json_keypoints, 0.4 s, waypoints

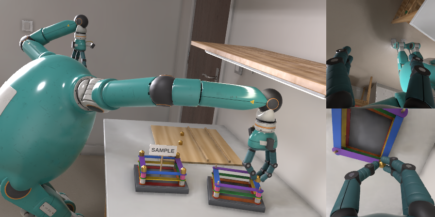R 389 -735 105, 4 0 -100, 94 -33 4, 5, tips 0 -11 145, 12 9 146, -12 13 146. L 264 390 236, 0 -1 -100, 0 -100 1, 126, tips 0 75 145, 12 -74 147, -12 -74 147. Base. Camera -450 -1351 537, 58 78 -25, 82 -57 11
{"right": {"points": [383.4, -734.7, 225.4, 377.0, -731.1, 105.0, 400.3, -739.2, 106.0], "thumb": [0.0, -11.1, 145.0], "index": [11.5, 8.9, 145.9], "middle": [-11.5, 12.6, 146.4]}, "left": {"points": [264.6, 390.9, 355.9, 264.2, 316.6, 236.7, 264.4, 462.7, 235.1], "thumb": [0.0, 75.1, 145.4], "index": [11.5, -74.0, 146.6], "middle": [-11.5, -74.0, 146.6]}, "base": [0.0, 0.0, 0.000]}

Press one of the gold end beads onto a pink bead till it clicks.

{"right": {"points": [374.9, -765.6, 220.9, 371.1, -763.8, 100.6, 389.5, -771.6, 101.5], "thumb": [0.0, 5.3, 137.0], "index": [11.5, -1.6, 141.2], "middle": [-11.5, -4.4, 139.5]}, "left": {"points": [264.8, 391.2, 355.9, 264.4, 317.0, 236.6, 264.6, 463.1, 235.1]}, "base": [0.2, 0.2, 0.000]}
